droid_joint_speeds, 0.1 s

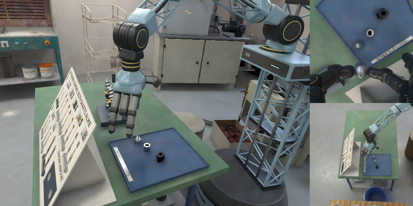R joints 4 64 44 71 -45 62 -18, 848 262 132, -1 0 -100, 47 88 -1, 25, tips 0 -26 158, 30 96 176, 0 22 160, -30 96 176. Torso joints 631. Camera 948 927 532, -24 -86 -46, -97 24 6

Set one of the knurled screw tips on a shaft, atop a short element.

[0.13, 0.02, 0.11, -0.10, -0.07, 0.14, -0.80, 0.93, 0.000, 0.000, 0.010, 0.000, 0.013, -0.007, 0.000, 0.000, 0.000, 0.000, 0.009, -0.002, 0.000]
